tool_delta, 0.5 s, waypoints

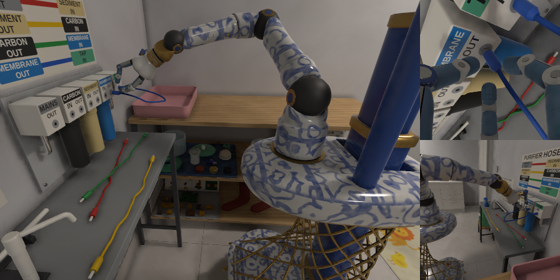R -322 194 805, -81 59 2, 59 81 2, 28, tips 0 -21 146, 19 13 146, -20 10 146. Base. Camera 1226, 0 46 89, 100 -1 0

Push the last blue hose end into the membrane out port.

R500500488496505505499t500499501i500498500m500501500 B500500500
